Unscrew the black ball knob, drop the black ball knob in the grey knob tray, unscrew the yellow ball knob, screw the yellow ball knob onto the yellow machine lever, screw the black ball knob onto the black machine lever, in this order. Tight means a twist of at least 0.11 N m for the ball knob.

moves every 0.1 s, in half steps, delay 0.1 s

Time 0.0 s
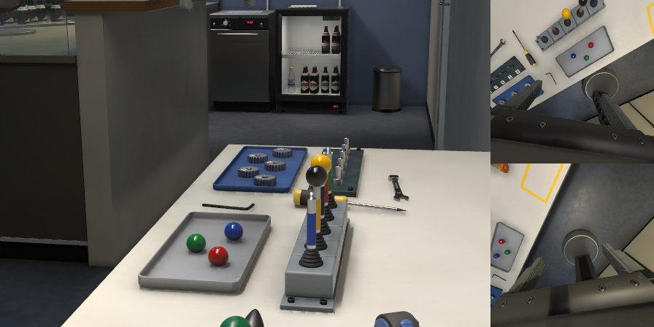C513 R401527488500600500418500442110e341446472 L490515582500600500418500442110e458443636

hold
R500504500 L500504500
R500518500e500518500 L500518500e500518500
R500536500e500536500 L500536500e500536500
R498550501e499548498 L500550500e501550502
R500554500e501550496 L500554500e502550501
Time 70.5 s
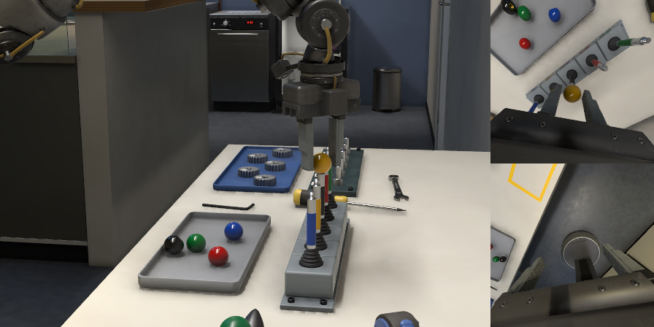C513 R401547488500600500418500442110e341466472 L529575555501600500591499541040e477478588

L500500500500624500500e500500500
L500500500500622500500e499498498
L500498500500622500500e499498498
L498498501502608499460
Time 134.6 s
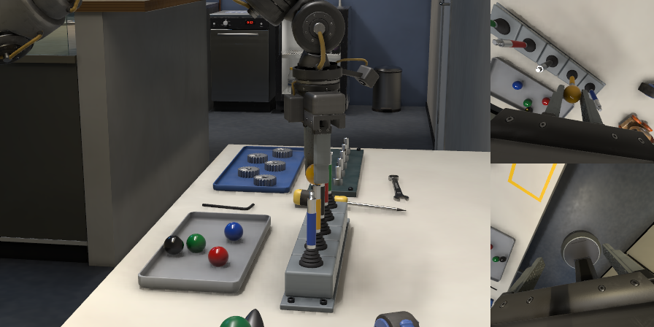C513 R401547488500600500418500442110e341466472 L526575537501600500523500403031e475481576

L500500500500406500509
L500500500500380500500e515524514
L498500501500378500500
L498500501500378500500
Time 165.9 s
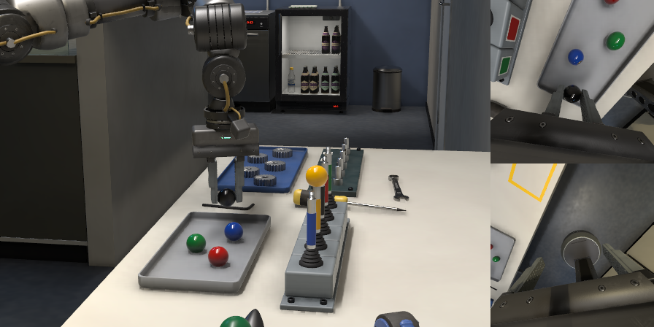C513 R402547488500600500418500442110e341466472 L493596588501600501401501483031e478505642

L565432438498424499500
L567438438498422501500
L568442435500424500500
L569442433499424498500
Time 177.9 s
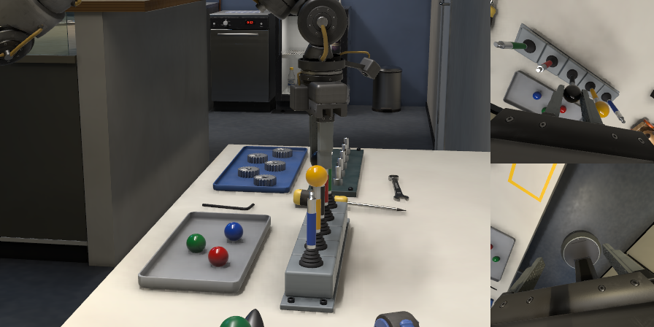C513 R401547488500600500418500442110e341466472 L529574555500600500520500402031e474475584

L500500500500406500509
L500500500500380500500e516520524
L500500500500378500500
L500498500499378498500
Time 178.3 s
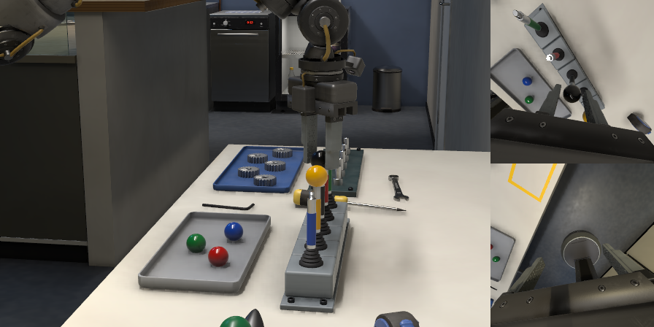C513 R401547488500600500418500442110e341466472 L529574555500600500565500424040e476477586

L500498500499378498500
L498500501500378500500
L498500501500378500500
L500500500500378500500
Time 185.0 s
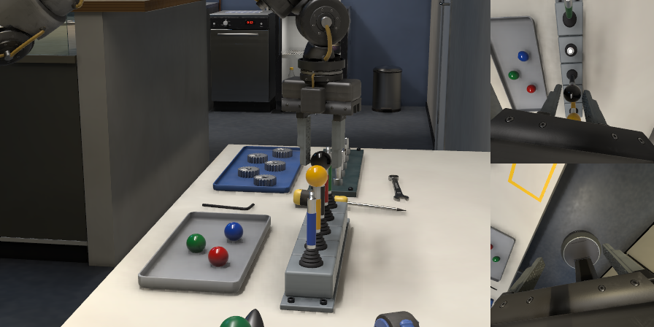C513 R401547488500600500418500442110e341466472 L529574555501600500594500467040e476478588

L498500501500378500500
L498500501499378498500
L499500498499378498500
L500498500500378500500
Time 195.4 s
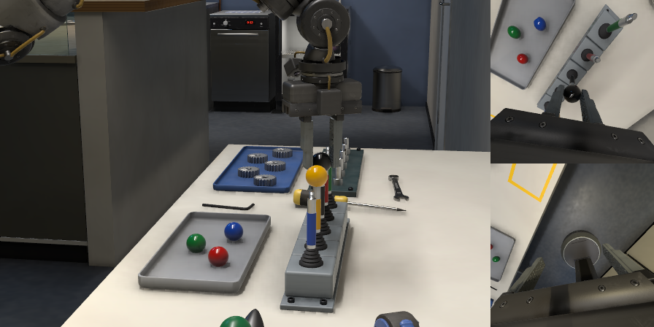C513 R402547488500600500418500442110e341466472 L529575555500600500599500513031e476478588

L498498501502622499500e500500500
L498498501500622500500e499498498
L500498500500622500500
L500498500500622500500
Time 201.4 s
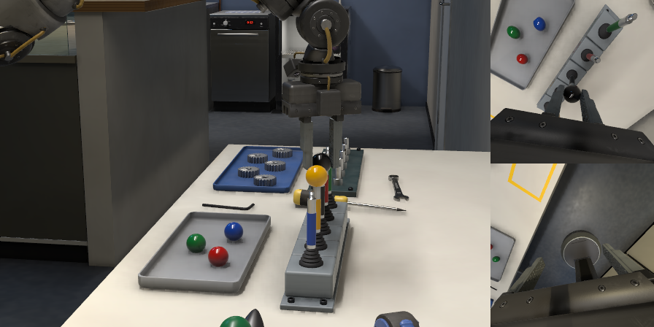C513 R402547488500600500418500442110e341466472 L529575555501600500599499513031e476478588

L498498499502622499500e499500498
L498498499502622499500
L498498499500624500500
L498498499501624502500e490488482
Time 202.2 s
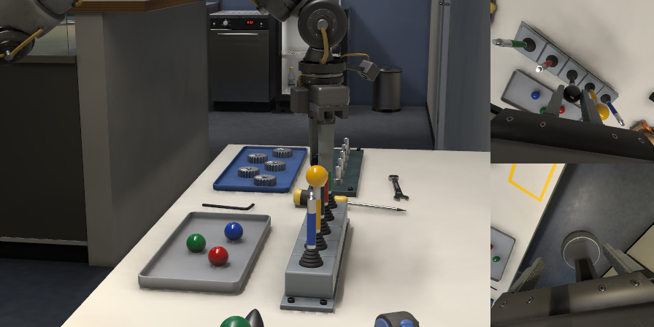C513 R402547488500600500418500442110e341466472 L529575555500600500522500402031e474475584

hold
L498498499500454500514
L498498499500406500509
L500498500500378500500
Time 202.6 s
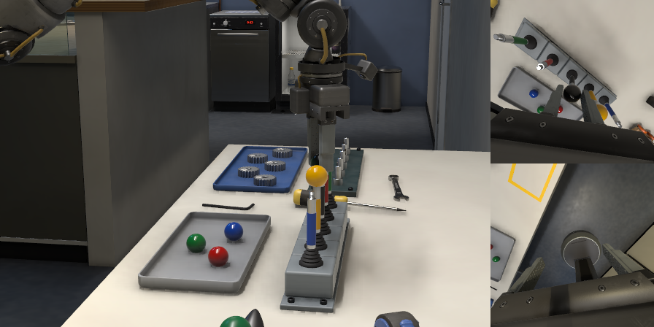C513 R401547488500600500418500442110e341466472 L529575554501600500537500407042e474475584

L501500502500376500500
L501502502500376500500
L500502500500378500500
L500500500500378500500e517526520
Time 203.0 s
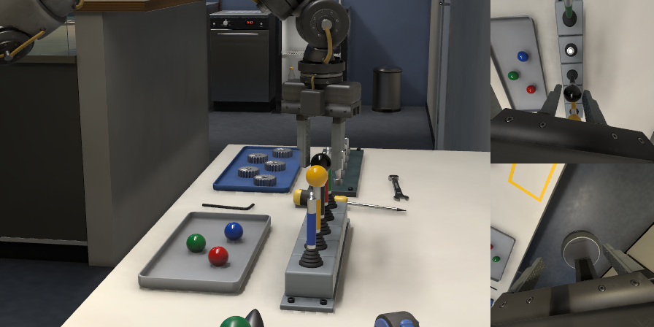C513 R401547488500600500418500442110e341466472 L529575555500600500594500467040e477478588

L500498500499378498500
L500498500499378498500
L500500500500378500500
L498502501500376500500
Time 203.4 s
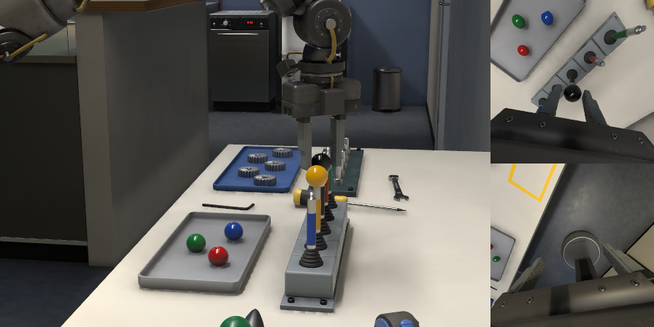C513 R401547488500600500418500442110e341466472 L529575555501600500588499547040e480483592

L500500500500378500500
L500498500500380500500
L500500500500378500500
L498500501499378498500
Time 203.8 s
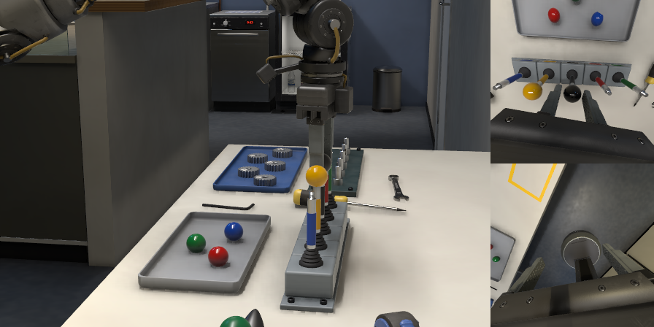C513 R401547488500600500418500442110e341466472 L529575555500600501523499597040e482487593

L498500501499378498500
L498500501500376500500e502506501
L500500500498378501500
L499498498500378500500e498500501
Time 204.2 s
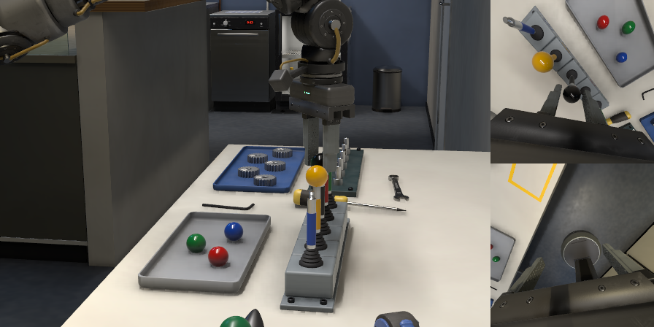C513 R401547488500600500418500442110e341466472 L529575555500600501443500582040e483490595

L500500500500378500500e499500498
L500498500500378500500e499496496
L500500500499378498500e500498500
L500500500499378498500e498498501
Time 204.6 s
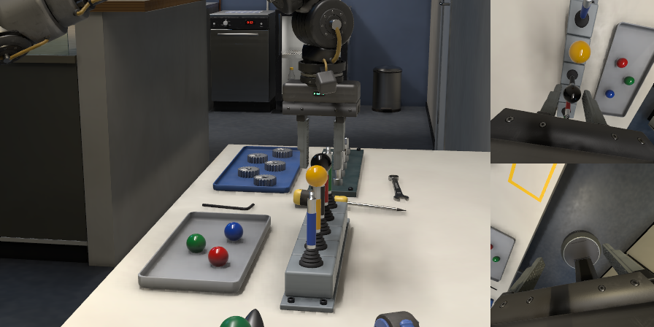C513 R401547488500600500418500442110e341466472 L529575555500600500401500513040e483490595

L498500501498378501500
L498498499498378501500e500500500
L500500500500378500500e499496496
L500498500500378500500
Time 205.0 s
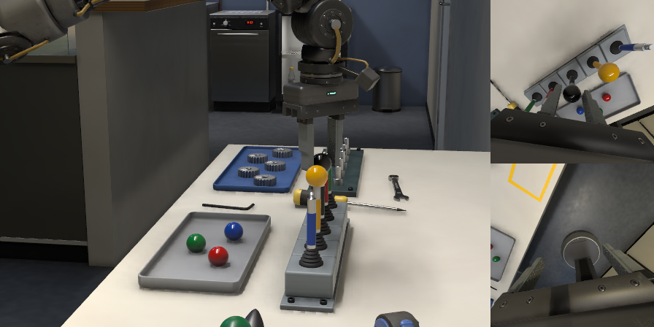C513 R401547488500600500418500442110e341466472 L529575555500600500424501435040e483490595

L500500500500378500500e501504502
L500500500498378501500
L500500500500392500460
L498500501500468500500
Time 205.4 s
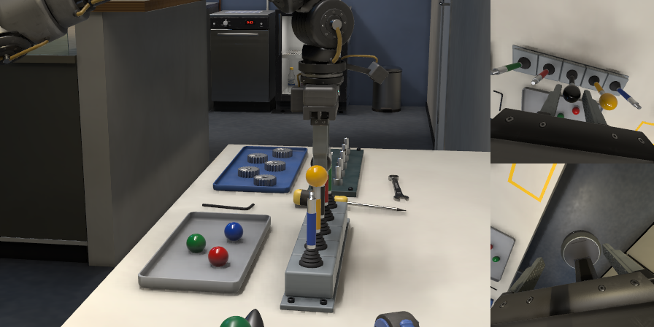C513 R401547488500600500418500442110e341466472 L529575554500600500496500400040e483491595

L498500501500556500500
L499498498500610500500
L499498498500624500500
L499498498500624500500
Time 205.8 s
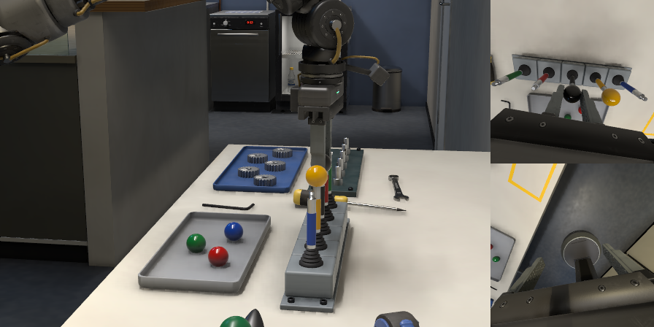C513 R401547488500600500418500442110e341466472 L529575555500600500462501408031e483490595

L499498498500624500500
L499498498500624500500
L499498498500622500500
L498498499502622499500
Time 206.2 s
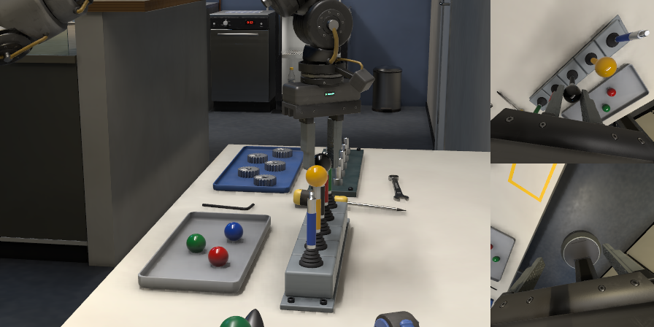C513 R401547488500600500418500442110e341466472 L529575555500600500405500468031e481486593

L498498499502622499500
L498498499500622500500
L498498499500622500500
L498498499500622500500
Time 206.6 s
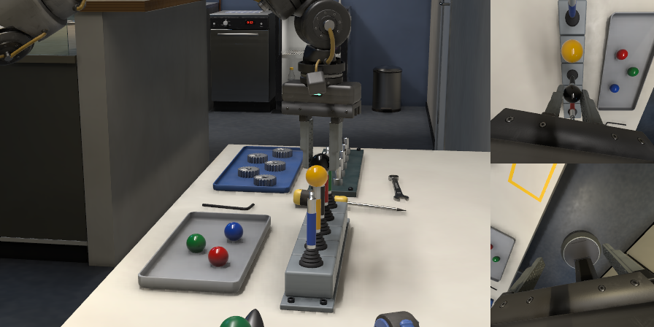C513 R401547488500600500418500442110e341466472 L529575555501600500412500548031e479481590

L498498499502622499500e490486486
L498498499502622499500e495494491
L498498499501622502500e499498496
L498498499501624502500e501500498
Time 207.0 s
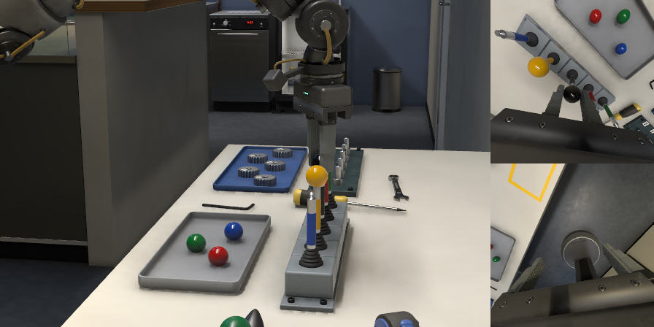C513 R402547488500600500418500442110e341466472 L529575555501600500477500597031e477478588

L498498499500624500500e501500498
L498498499500622500500e499498498
L498498499502622499500e499500498
L498498499502622499500e499500498
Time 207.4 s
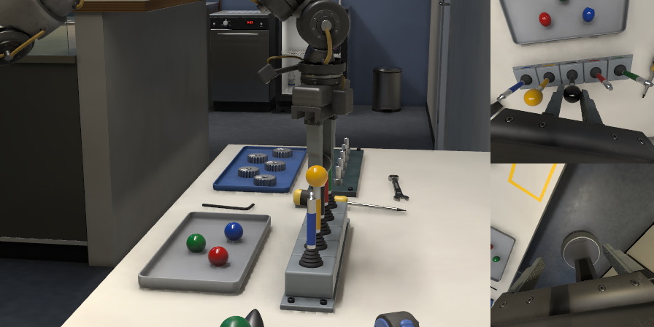C513 R402547488500600500418500442110e341466472 L529575555500600500557500582031e477478588

L498498499500622500500e500502500
L498498499500624500500e501500502
L498498499500624500500e500500500
L498498499501624502500e499498498
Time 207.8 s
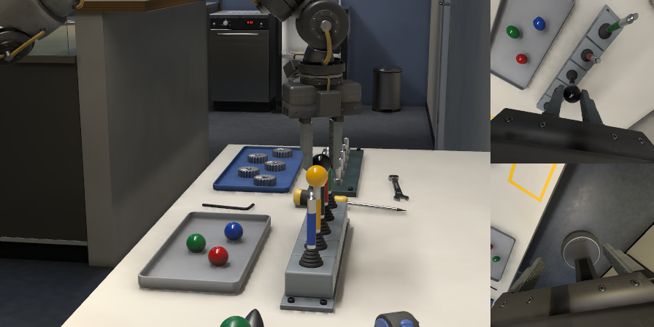C513 R402547488500600500418500442110e341466472 L529575555501600500599499512031e477478588

L498498499501622502500e499500498
L498498499500622500500e501500498
L498498499500622500500
L498498499502624499500
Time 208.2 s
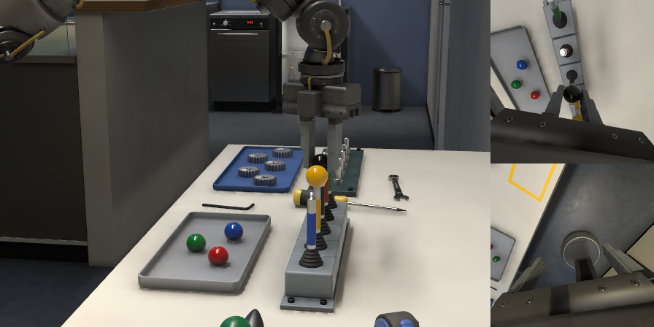C513 R402547488500600500418500442110e341466472 L529575555501600500576499435031e476478588

L498498499502616499500
L498498499502576501500
L498498499501534502500
hold
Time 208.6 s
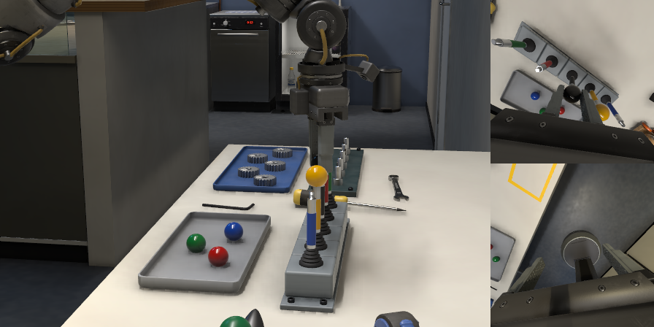C513 R402547488500600500418500442110e341466472 L529575555501600500521500402031e474475584

hold
L498498499500452500515e508510514
L499498498500406500509
L499498498498378501500
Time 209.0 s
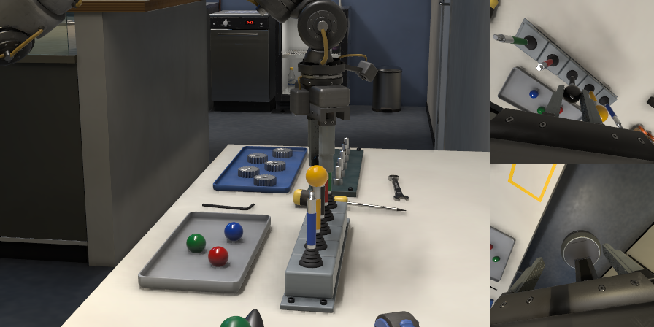C513 R402547488500600500418500442110e341466472 L529575555501600501537500407031e475476584

L498498501498374501500
L499500502500376500500
L501500502500378500500
L500500500500378500500
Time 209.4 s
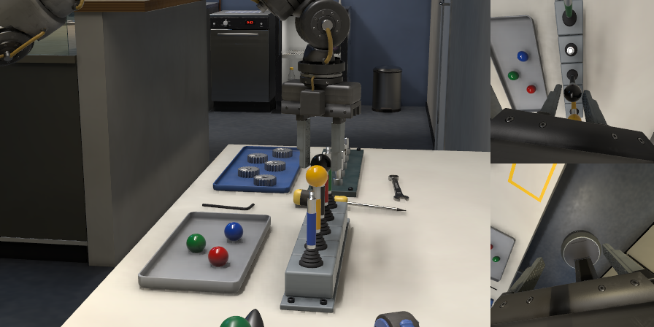C513 R401547488500600500418500442110e341466472 L529575554500600500594500466040e477479589

L500500500499378498500
L500500500499378498500e516526518
L500500500500378500500
L498500501500376500500
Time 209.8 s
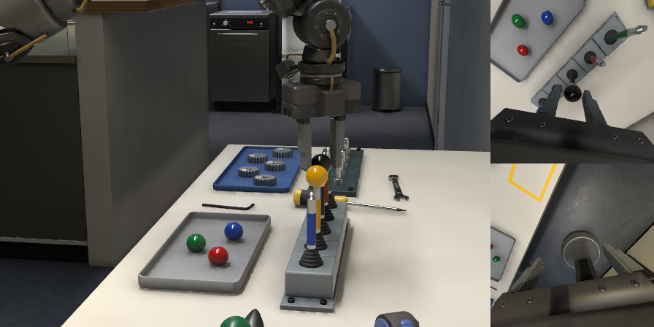C513 R401547488500600500418500442110e341466472 L529575554501600500588499547040e480483592

L500500500500378500500
L500500500500380500500
L498500501500378500500
L498500501500376500500
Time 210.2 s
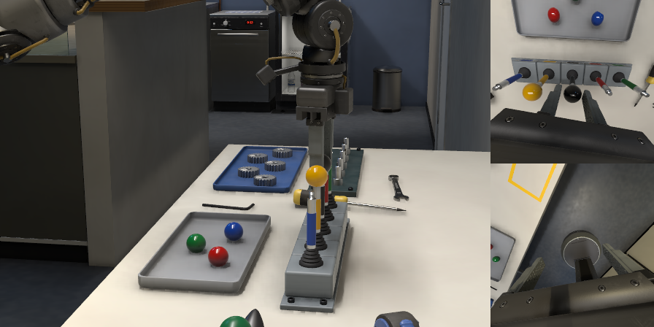C513 R401547488500600500418500442110e341466472 L529575555500600500524500597040e482488594

L498500501500378500500e504510505
L500498500499378498500e501502502
L500498500499378498500e498496501
L500498500500378500500
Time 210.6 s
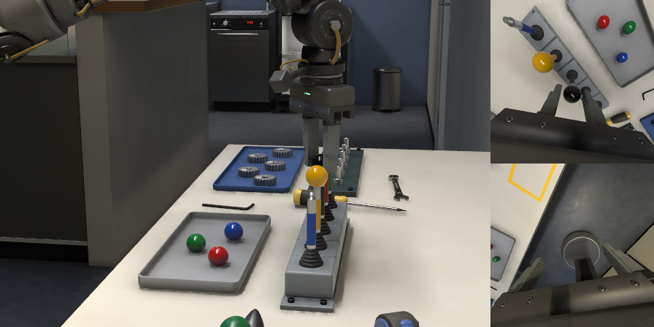C513 R402547488500600500418500442110e341466472 L529575555501600500443500582040e483490595

L499500498498378501500e500500500
L500502500498378501500
L498500501500378500500e500498500
L498498501500378500500e499496498
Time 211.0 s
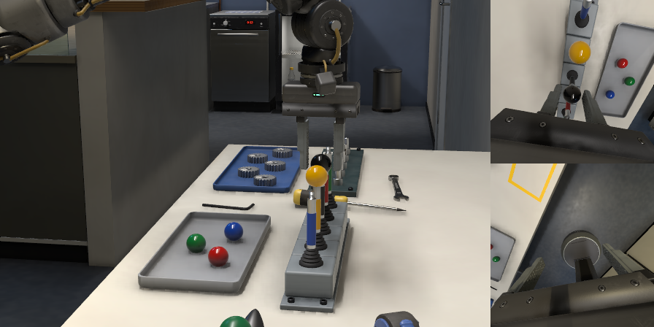C513 R401547488500600500418500442110e341466472 L529575555500600500401500513040e483490595

L500498500500378500500e498496499
L500500500500376500500e498500501
L500500500500394500460e498496499
L500500500500470500500
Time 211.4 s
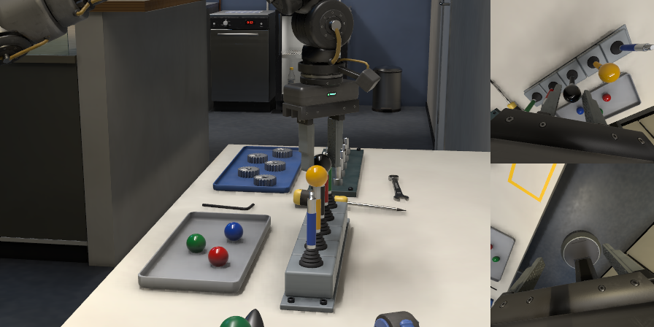C513 R401547488500600500418500442110e341466472 L529575555500600501424501436040e483490595

L500500500500556500500
L498498499500610500500
L498498499500622500500
L500498500500622500500
